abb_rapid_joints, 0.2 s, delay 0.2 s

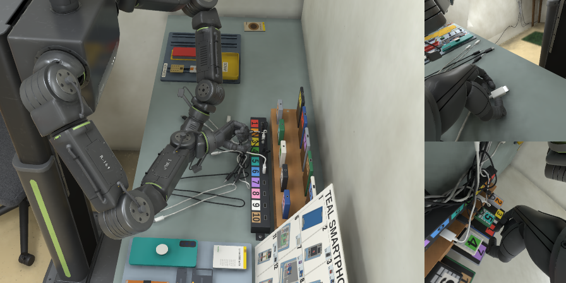R joints 36 32 -84 108 -49 -47 9, 502 4 113, 98 -12 -14, 12 99 0, 5, tips 15 27 91, 15 52 92, 5 36 62, -9 34 55, -18 33 50. L joints 70 39 -120 106 113 -36 -50, 273 71 -2, -39 6 -92, 15 99 0, 12, tips 15 -22 91, 15 -57 92, 5 -36 62, -8 -34 55, -18 -33 50. Torso joints 792. Base. Camera 492 -991 1109, -7 70 -71, 99 11 0
T_ROB_R: MoveAbsJ [36.3,31.6,-84.0,108.0,-48.7,-46.9,9.2], vmax, fine, tool0;
T_ROB_R: g_MoveTo 4.9;
T_ROB_R: Set_thumb [14.6,26.7,90.5];
T_ROB_R: Set_index [15.2,52.1,91.8];
T_ROB_R: Set_middle [5.4,36.3,62.4];
T_ROB_R: Set_ring [-8.7,33.6,55.3];
T_ROB_R: Set_little [-18.2,33.0,50.5];
T_ROB_L: MoveAbsJ [69.9,38.6,-119.8,105.6,113.1,-36.0,-49.6], vmax, fine, tool0;
T_ROB_L: g_MoveTo 11.8;
T_ROB_L: Set_thumb [14.7,-22.2,90.5];
T_ROB_L: Set_index [14.5,-56.9,91.5];
T_ROB_L: Set_middle [5.4,-36.3,62.1];
T_ROB_L: Set_ring [-8.4,-34.3,54.8];
T_ROB_L: Set_little [-18.1,-33.1,49.9];
Set_torso [792.2];
Set_base [0.0,0.0,0.0];

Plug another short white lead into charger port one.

T_ROB_R: MoveAbsJ [36.3,31.6,-84.0,108.0,-48.6,-46.9,9.2], vmax, fine, tool0;
T_ROB_R: g_MoveTo 4.7;
T_ROB_R: Set_thumb [14.7,26.8,90.3];
T_ROB_R: Set_index [15.3,51.5,91.5];
T_ROB_R: Set_middle [4.6,36.4,62.0];
T_ROB_R: Set_ring [-8.8,33.7,55.3];
T_ROB_R: Set_little [-18.0,33.0,50.5];
T_ROB_L: MoveAbsJ [69.7,38.5,-119.8,105.3,113.1,-35.8,-49.6], vmax, fine, tool0;
T_ROB_L: g_MoveTo 4.4;
T_ROB_L: Set_thumb [14.7,-27.2,90.4];
T_ROB_L: Set_index [14.6,-51.7,91.4];
T_ROB_L: Set_middle [5.4,-36.5,61.8];
T_ROB_L: Set_ring [-8.4,-34.2,54.3];
T_ROB_L: Set_little [-17.9,-33.1,49.9];
Set_base [-0.1,-0.2,0.0];
